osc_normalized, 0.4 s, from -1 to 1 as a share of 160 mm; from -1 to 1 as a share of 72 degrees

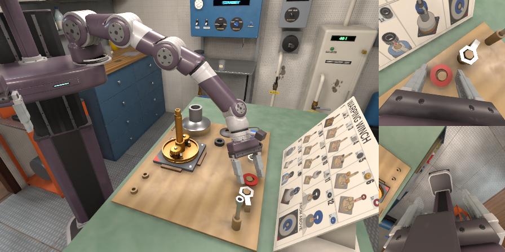R 344 -67 292, 0 0 -100, 0 -100 0, 94. L 574 518 35, 57 -9 -82, -15 -99 0, 66. Base. Camera 910 112 548, -74 41 -53, 50 87 -3

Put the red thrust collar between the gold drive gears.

[0.000, 0.000, 0.000, 0.000, 0.000, 0.000, -1.00, -0.003, -0.001, 0.002, 0.000, 0.000, 0.000, 0.45, 0.000, 0.000, 0.000]
